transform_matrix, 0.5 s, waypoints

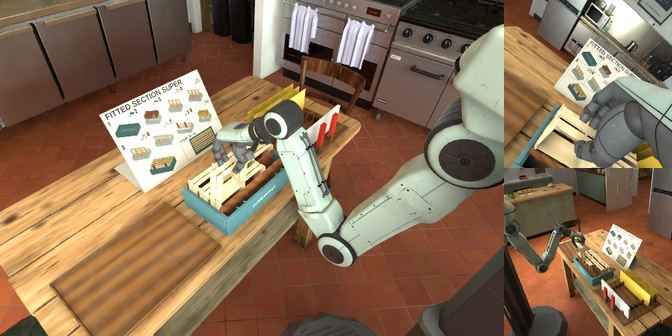R 482 275 243, 10 7 -99, 85 51 12, 28, tips 19 32 148, 31 79 150, 8 80 150, -13 50 69. Base. Camera -170 447 871, 68 -25 -69, -32 -95 2
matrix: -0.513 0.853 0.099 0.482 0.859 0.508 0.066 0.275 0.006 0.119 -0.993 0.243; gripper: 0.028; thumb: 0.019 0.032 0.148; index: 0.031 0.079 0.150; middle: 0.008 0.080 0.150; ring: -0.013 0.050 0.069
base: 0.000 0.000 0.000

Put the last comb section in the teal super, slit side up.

matrix: -0.513 0.847 0.137 0.583 0.859 0.506 0.080 0.113 -0.002 0.159 -0.987 0.241; gripper: 0.013; thumb: 0.019 0.039 0.148; index: 0.031 0.076 0.149; middle: 0.008 0.077 0.149
